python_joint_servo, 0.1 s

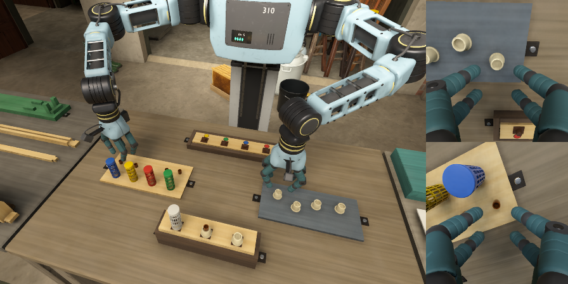R joints 85 61 -98 90 -93 77 -38, 501 -340 51, 0 0 -100, -39 -92 0, 34, tips 19 -25 131, 19 25 131, -19 25 131, -19 -25 131. L joints 89 36 -102 91 -91 77 -35, 504 148 56, 0 0 -100, 0 -100 0, 40, tips 19 28 131, 19 -28 131, -19 -28 131, -19 28 131. Torso joints 670. Base. Camera 946 75 598, -70 -19 -69, -25 97 -1
right.servo_j([1.477, 1.066, -1.705, 1.577, -1.619, 1.349, -0.655])
right.gripper.move(0.034)
right.move_thumb(0.019, -0.025, 0.131)
right.move_index(0.019, 0.025, 0.131)
right.move_middle(-0.019, 0.025, 0.131)
right.move_ring(-0.019, -0.025, 0.131)
left.servo_j([1.551, 0.627, -1.788, 1.580, -1.590, 1.341, -0.613])
left.gripper.move(0.040)
left.move_thumb(0.019, 0.028, 0.131)
left.move_index(0.019, -0.028, 0.131)
left.move_middle(-0.019, -0.028, 0.131)
left.move_ring(-0.019, 0.028, 0.131)
torso.move(0.670)
base.move(0.000, 0.000, 0.000)

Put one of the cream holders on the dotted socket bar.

right.servo_j([1.473, 1.066, -1.707, 1.576, -1.622, 1.343, -0.655])
right.move_index(0.019, 0.026, 0.132)
right.move_middle(-0.019, 0.026, 0.132)
right.move_ring(-0.019, -0.026, 0.132)
left.gripper.move(0.039)
